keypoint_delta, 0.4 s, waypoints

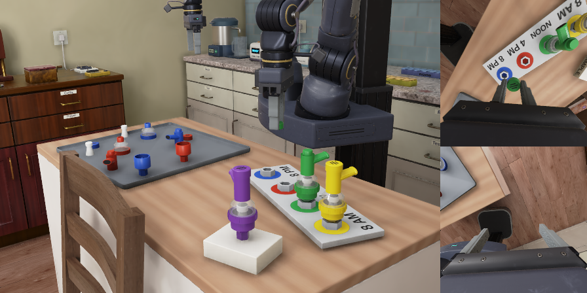R -99 184 1758, 0 100 0, -26 0 97, 110. L 114 267 1011, 0 100 0, -37 0 -93, 28. Base. Camera 421, -1 30 95, 100 3 0

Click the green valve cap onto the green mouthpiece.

R500500500 L531480411508500507488500492 B500500500
